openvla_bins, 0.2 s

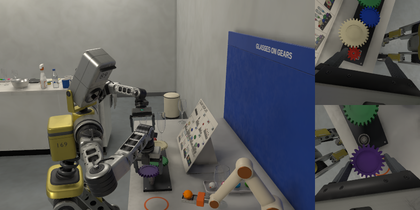R -38 283 1223, 6 84 54, 99 3 -15, 93. L -81 136 1598, 10 97 -20, -98 7 -16, 110. Base. Camera 769, -2 -95 -31

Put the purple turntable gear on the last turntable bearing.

128 128 134 130 128 127 193 128 128 128 128 128 128 255 128 128 128
